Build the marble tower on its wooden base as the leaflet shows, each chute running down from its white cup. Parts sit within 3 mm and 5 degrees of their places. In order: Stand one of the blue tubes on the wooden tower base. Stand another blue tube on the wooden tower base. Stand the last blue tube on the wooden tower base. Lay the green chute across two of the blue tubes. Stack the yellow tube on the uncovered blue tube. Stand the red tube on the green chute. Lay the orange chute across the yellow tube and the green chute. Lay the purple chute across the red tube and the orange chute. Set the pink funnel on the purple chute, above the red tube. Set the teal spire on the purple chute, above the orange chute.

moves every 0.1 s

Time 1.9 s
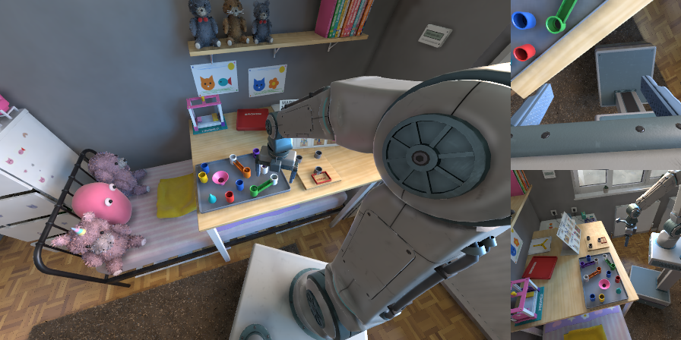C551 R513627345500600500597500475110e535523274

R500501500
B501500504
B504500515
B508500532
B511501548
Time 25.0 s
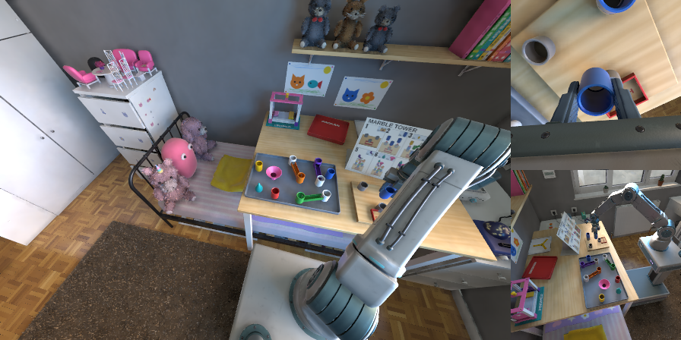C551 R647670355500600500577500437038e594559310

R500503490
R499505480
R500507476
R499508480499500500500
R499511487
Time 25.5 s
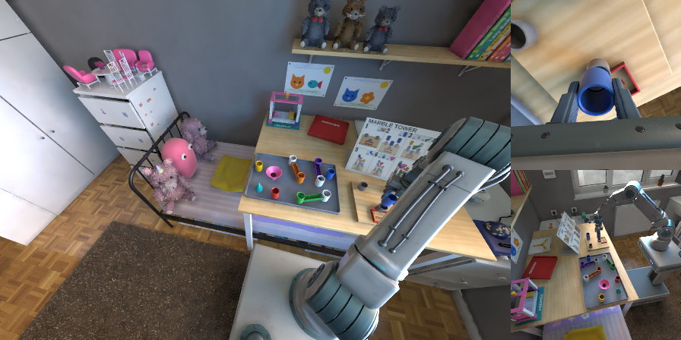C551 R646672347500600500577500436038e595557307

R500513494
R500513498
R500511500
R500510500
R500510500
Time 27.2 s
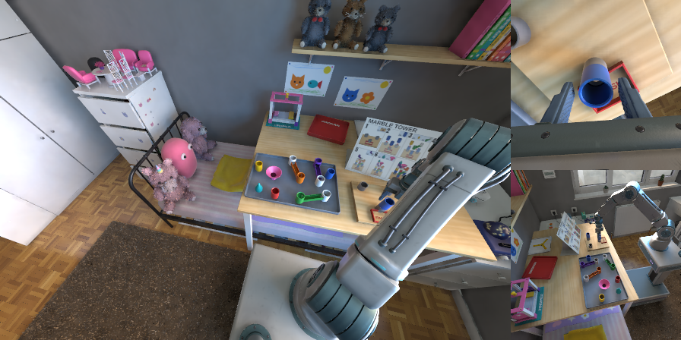C551 R646673346500600500577500436054e595556307

R482459519500498500500
R472471531500496500500
R464487538500494500500
R460502542500493500500
R460509543500492500500
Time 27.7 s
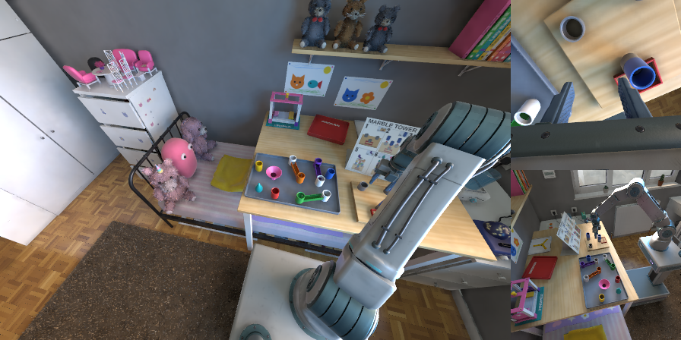C551 R632660361500600500582500443054e584550310

R460513543500492500500
R461514543500492500500
R461516542500492500500
R461516541500492500500
R462518541500493500500
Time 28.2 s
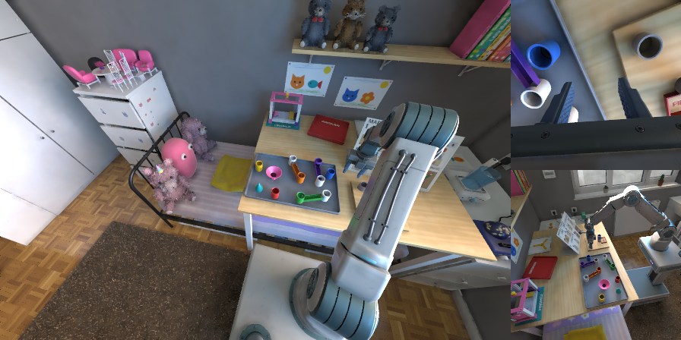C551 R611667383500600499589499455054e576558322

R464518539501493500500
R471519530501495501500
R481517520501497500500
R491512510500498500500
R497505504500499500500
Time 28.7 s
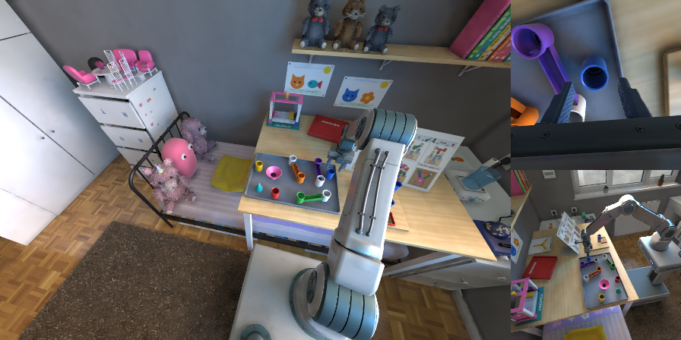C551 R598675396500600500593500462054e571566331

hold
hold
hold
hold
R500511501
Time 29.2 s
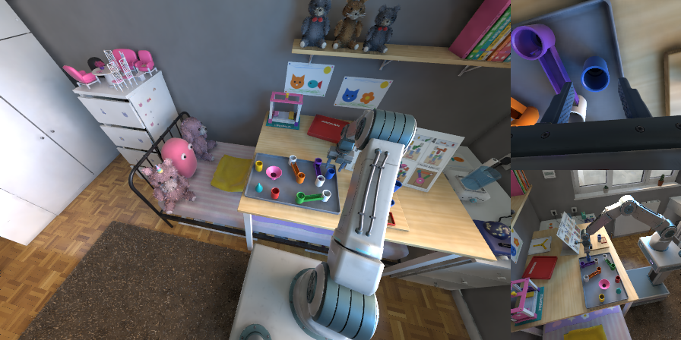C551 R598676396500600500593500462054e571566331

R500521501
R500526501
R500523501
R500519500
R500516500
